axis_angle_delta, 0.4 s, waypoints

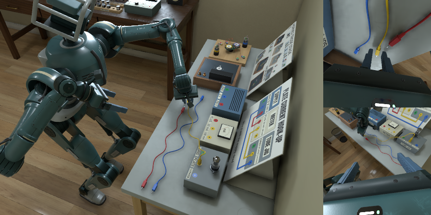R 338 -172 269, 53 56 -63, 78 -61 12, 110. L 509 185 31, 3 43 -90, -92 -34 -19, 25. Base. Camera 797 -803 964, -29 66 -69, 92 39 -2

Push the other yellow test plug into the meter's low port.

left position: -0.2 0.5 -0.6; rotation: -0.01 -0.11 0.99 1.4; gripper: 2.3
base: 0.0 0.0 0.0
